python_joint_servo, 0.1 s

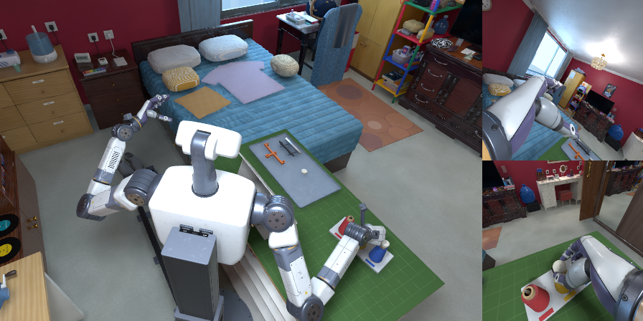R joints -33 22 52 120 22 -59 76, 319 -623 157, 64 2 -77, 3 -100 0, 16, tips 15 25 124, 15 67 125, 7 45 63, -10 43 56, -22 41 51. L joints -1 49 24 120 92 -33 38, 523 319 464, 47 -87 -16, -83 -37 -42, 96, tips 15 12 123, 21 -106 124, 4 -106 125, -13 -107 122, -28 -104 102. Torso joints 837. Base. Camera -508 -208 1276, 69 13 -71, 21 -98 3
right.servo_j([-0.572, 0.384, 0.904, 2.094, 0.390, -1.028, 1.333])
right.gripper.move(0.016)
right.move_thumb(0.015, 0.025, 0.124)
right.move_index(0.015, 0.067, 0.125)
right.move_middle(0.007, 0.045, 0.063)
right.move_ring(-0.010, 0.043, 0.056)
right.move_little(-0.022, 0.041, 0.051)
left.servo_j([-0.016, 0.859, 0.416, 2.103, 1.605, -0.567, 0.657])
left.gripper.move(0.096)
left.move_thumb(0.015, 0.012, 0.123)
left.move_index(0.021, -0.106, 0.124)
left.move_middle(0.004, -0.106, 0.125)
left.move_ring(-0.013, -0.107, 0.122)
left.move_little(-0.028, -0.104, 0.102)
torso.move(0.837)
base.move(0.000, 0.000, 0.000)

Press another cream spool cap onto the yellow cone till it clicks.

right.servo_j([-0.565, 0.372, 0.890, 2.077, 0.376, -1.006, 1.328])
right.gripper.move(0.001)
right.move_thumb(0.016, 0.041, 0.120)
right.move_index(0.018, 0.052, 0.121)
right.move_ring(-0.011, 0.042, 0.056)
right.move_little(-0.021, 0.041, 0.051)
